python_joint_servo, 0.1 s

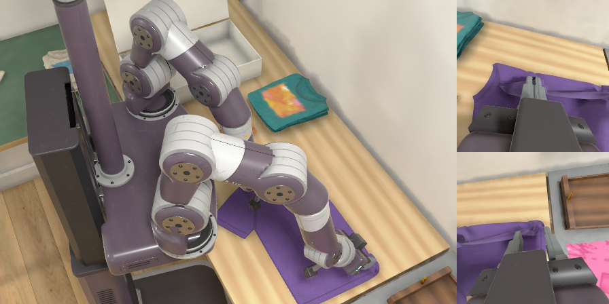R joints 20 8 87 68 127 30 -161, 468 -240 110, 63 20 -75, 31 -95 0, 46. L joints -50 19 89 61 -106 47 165, 409 14 95, 76 19 -62, 24 -97 -1, 5. Torso joints 781. Base. Camera -11 -793 1313, 16 61 -78, 97 -26 0
right.servo_j([0.343, 0.147, 1.527, 1.195, 2.211, 0.525, -2.805])
right.gripper.move(0.046)
left.servo_j([-0.880, 0.327, 1.554, 1.056, -1.852, 0.827, 2.881])
left.gripper.move(0.005)
torso.move(0.781)
base.move(0.000, 0.000, 0.000)

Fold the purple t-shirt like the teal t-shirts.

right.servo_j([0.334, 0.239, 1.324, 1.277, 1.966, 0.432, -2.636])
left.servo_j([-0.880, 0.325, 1.556, 1.057, -1.853, 0.826, 2.882])
left.gripper.move(0.007)
